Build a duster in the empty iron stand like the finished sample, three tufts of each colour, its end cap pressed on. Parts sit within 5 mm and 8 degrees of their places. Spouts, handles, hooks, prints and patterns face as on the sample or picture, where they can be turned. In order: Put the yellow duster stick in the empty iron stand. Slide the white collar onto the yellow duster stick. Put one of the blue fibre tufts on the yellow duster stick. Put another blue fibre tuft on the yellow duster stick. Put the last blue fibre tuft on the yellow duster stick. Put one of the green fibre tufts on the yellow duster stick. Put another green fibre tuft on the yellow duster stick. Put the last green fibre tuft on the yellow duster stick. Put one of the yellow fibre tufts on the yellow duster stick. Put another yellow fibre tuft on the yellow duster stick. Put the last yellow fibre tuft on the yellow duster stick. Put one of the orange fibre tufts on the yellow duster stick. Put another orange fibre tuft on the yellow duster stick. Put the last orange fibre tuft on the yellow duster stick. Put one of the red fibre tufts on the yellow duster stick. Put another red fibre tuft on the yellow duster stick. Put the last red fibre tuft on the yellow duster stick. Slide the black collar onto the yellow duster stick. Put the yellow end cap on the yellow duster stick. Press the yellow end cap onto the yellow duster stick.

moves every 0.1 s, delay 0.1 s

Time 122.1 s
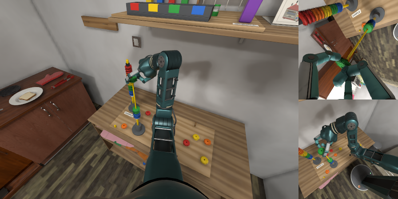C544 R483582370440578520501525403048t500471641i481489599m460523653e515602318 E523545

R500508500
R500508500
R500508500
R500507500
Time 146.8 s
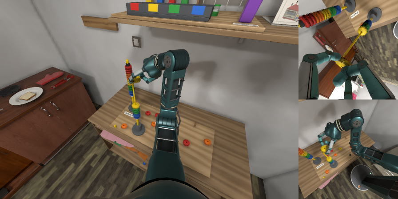C544 R487578367440577520498524403048t500470641i481489599m461523654e519602318 E523545

R493504506
R498502502501500500500
hold
hold
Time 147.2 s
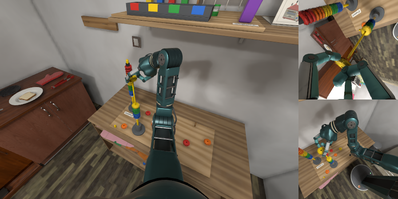C544 R483580370440578519501525403048t500470641i481489599m461523654e515601319 E523545

R500504500
R500508500
R500510500
R500509500
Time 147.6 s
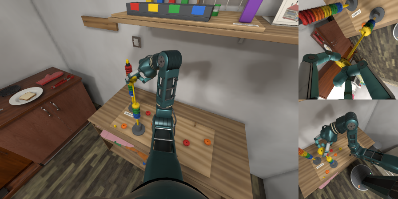C544 R483582370440578519501525403048t500470641i481489599m461523654e515602318 E523545

R500508500
R500508500
R500508500
R500507500
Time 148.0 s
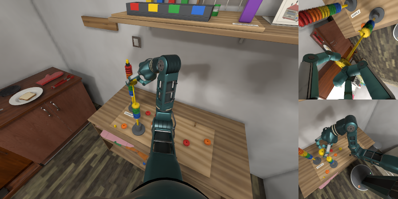C544 R483585370440578519501525403048t500470641i481489599m461523654e515606317 E523545

R500504500
hold
hold
R500510499500503500500
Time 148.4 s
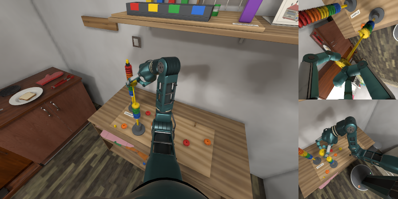C544 R483587370440578519501525403048t500470641i481489599m461523654e515607316 E523545

R500521499500506500500
R499534498499510500500
R499544498499514500500
R498553497499517500500
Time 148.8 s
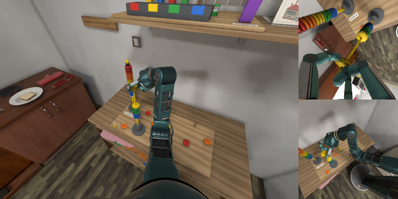C544 R483597370443578525490524403048t500470641i481489599m461523654e513614311 E523545

R498555496499518500500
R499551496500516500500
R499544497500514500500
R500532498500510500500
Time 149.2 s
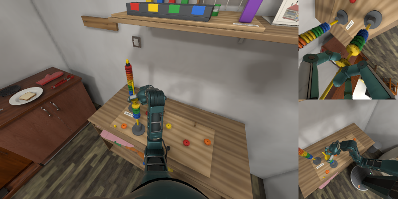C544 R483619369450578538467523408048t500470641i481489599m461523654e506631295 E523545

R499521499499506500500
R500509500500503500500
R500503500
hold
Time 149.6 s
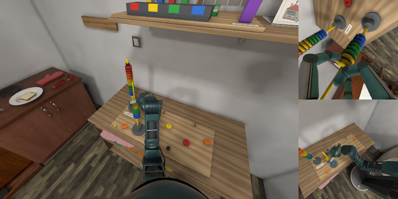C544 R483627368453578542460523411048t500470641i481489599m461523654e504637287 E523545

hold
Rt500486505m491505500
hold
Rt500486505
Rt500490501m494503499
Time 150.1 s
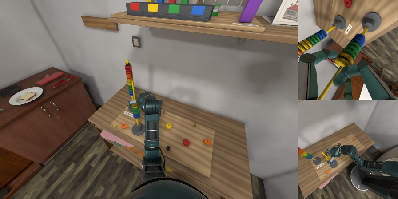C544 R483627368453578542460523411060t500459646i481489599m454526654e504637287 E523545

Rt500496500m497501499
Rt500500499m499500499
hold
Rt500502499
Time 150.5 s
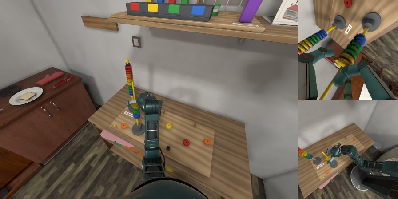C544 R483627368453578542460523411066t500454646i481489599m451528653e504637287 E523545

hold
Rt500501499
hold
Rt500501499
Rt500501499
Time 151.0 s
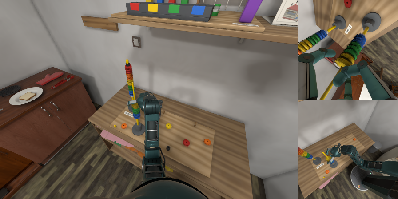C544 R483627368453578542460523411064t500456645i481489599m452528653e504637287 E523545

R501500499
R505501493
R511503486500501500500
R519510478500503500500
R525519474500505500500
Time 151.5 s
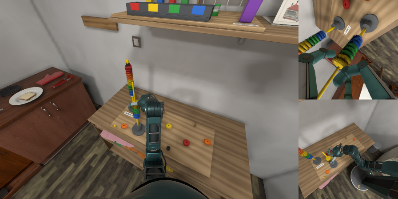C544 R486627365453578542459523412064t500457644i481489599m452528653e505638285 E523545

R528531480500508499500
R530540491500511499500
R531544502500513499500
R532544509501513499500
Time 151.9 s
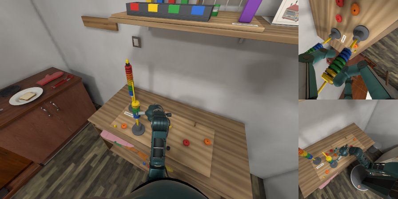C544 R498641358460578548448524418064t500457644i481489599m452528653e507645270 E523545

R533543512501513499500
R534541512501513499500
R535540512500513499500
R536540511500513500500
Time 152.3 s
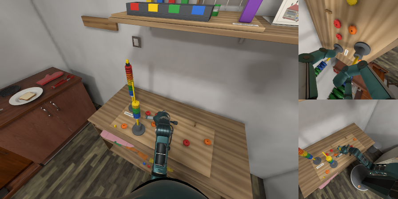C544 R512659363470578555434525429064t500457644i481489599m452528653e508647261 E523545

R537539511501513500500
R537538511501513500500
R538537512500513500500
R537536513500513500500
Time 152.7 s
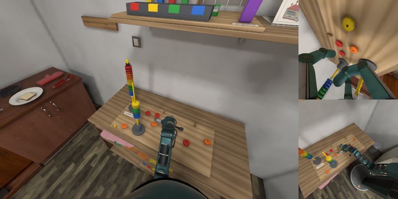C544 R528675368480578560422524442064t500457644i481489599m452528653e509648260 E523545

R533536512500511499500
R528533510500510499500
R517527506
R508519503500503500500
